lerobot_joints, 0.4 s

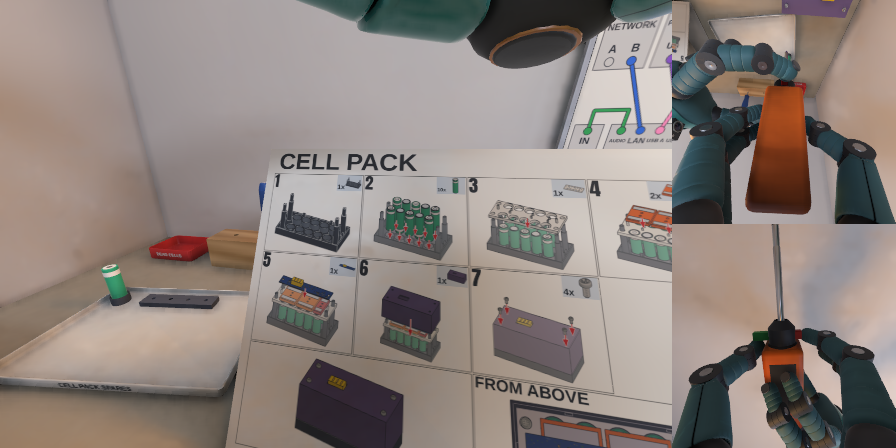R joints 99 10 -66 92 20 -30 -30, 392 365 380, 28 95 -9, -96 28 -8, 49, tips 0 -30 146, 12 26 148, -12 47 147. L joints 151 5 104 122 80 94 -18, 393 373 415, 56 -17 -81, 28 96 0, 35, tips 0 25 145, 12 -27 146, -12 -27 146. Torso joints 471. Base. Head -7 19. Camera 200 -11 266, 94 -11 -32, -12 -99 0
{"right_j1.pos": 99.2, "right_j2.pos": 10.1, "right_j3.pos": -66.1, "right_j4.pos": 91.9, "right_j5.pos": 20.3, "right_j6.pos": -30.2, "right_j7.pos": -29.8, "right_grip.pos": 39, "right_thumb_x.pos": 0.0, "right_thumb_y.pos": -29.7, "right_thumb_z.pos": 146.0, "right_index_x.pos": 11.5, "right_index_y.pos": 25.9, "right_index_z.pos": 147.8, "right_middle_x.pos": -11.5, "right_middle_y.pos": 47.0, "right_middle_z.pos": 146.9, "left_j1.pos": 150.7, "left_j2.pos": 5.3, "left_j3.pos": 104.3, "left_j4.pos": 121.6, "left_j5.pos": 80.4, "left_j6.pos": 94.4, "left_j7.pos": -17.6, "left_grip.pos": 28, "left_thumb_x.pos": 0.0, "left_thumb_y.pos": 25.1, "left_thumb_z.pos": 145.0, "left_index_x.pos": 11.5, "left_index_y.pos": -27.5, "left_index_z.pos": 146.5, "left_middle_x.pos": -11.5, "left_middle_y.pos": -27.4, "left_middle_z.pos": 146.4, "t1.pos": 471.5, "forward.pos": 0.0, "left.pos": 0.0, "turn_left.pos": 0.0, "pan.pos": -6.9, "tilt.pos": 18.6}

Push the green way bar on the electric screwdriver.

{"right_j1.pos": 97.6, "right_j2.pos": 13.8, "right_j3.pos": -65.6, "right_j4.pos": 98.3, "right_j5.pos": 19.9, "right_j6.pos": -32.8, "right_j7.pos": -29.4, "right_grip.pos": 46, "right_thumb_x.pos": 0.0, "right_thumb_y.pos": -33.3, "right_thumb_z.pos": 145.6, "right_index_x.pos": 11.5, "right_index_y.pos": 32.7, "right_index_z.pos": 148.0, "right_middle_x.pos": -11.5, "right_middle_y.pos": 52.8, "right_middle_z.pos": 146.9, "left_j1.pos": 150.8, "left_j2.pos": 5.1, "left_j3.pos": 104.2, "left_j4.pos": 121.6, "left_j5.pos": 80.4, "left_j6.pos": 94.4, "left_j7.pos": -17.3, "left_grip.pos": 16, "left_thumb_x.pos": 0.0, "left_thumb_y.pos": -3.6, "left_thumb_z.pos": 131.7, "left_index_x.pos": 11.5, "left_index_y.pos": -1.6, "left_index_z.pos": 137.6, "left_middle_x.pos": -11.5, "left_middle_y.pos": -1.4, "left_middle_z.pos": 137.5, "t1.pos": 471.6, "forward.pos": -0.1, "left.pos": 0.2, "turn_left.pos": 0.0, "pan.pos": -6.9, "tilt.pos": 18.6}
